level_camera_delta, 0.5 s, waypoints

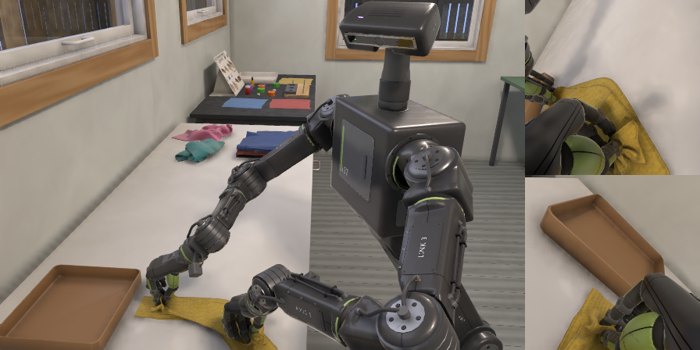R -246 707 935, -14 99 6, -99 -14 4, 0, tips 15 40 124, 21 53 126, 3 48 125, -13 49 122, -28 51 110. L -26 708 808, -4 100 -3, 49 0 -87, 0, tips 21 -57 119, 21 -70 125, 5 -44 122, -13 -57 122, -28 -59 110. Base. Camera 1534, 0 38 93, 100 0 0

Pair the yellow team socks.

R497502501500500500549t500475500i500526499m501531500r501530499l501530500 L503503496500500500564t494549505i500485500m499457503r500471500l500471500 B500500500
